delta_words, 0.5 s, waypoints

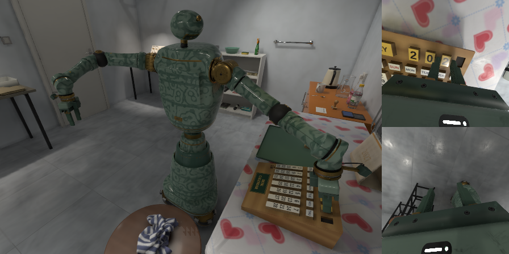R -631 445 890, 0 100 0, -1 0 100, 55. L 435 506 397, 22 97 -13, -50 0 -86, 25. Base. Camera 1369, 0 48 88, 100 1 0

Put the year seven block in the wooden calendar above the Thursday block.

R right 0 L right 35 up 19 away 88 tipaway 1 tipleft 2
